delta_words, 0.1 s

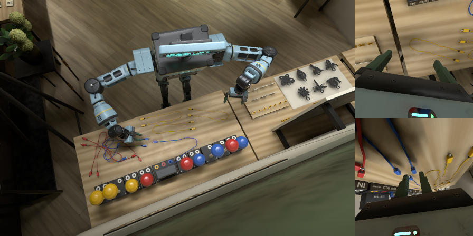R -202 1357 354, 64 77 3, -5 1 100, 28. L 443 1204 574, -1 98 -20, -100 0 5, 110. Base. Camera 2208, 4 94 35, 100 -5 0

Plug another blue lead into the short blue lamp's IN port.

R right 20 down 9 near 1 ccw 1 close 3 L right 0 B500500500
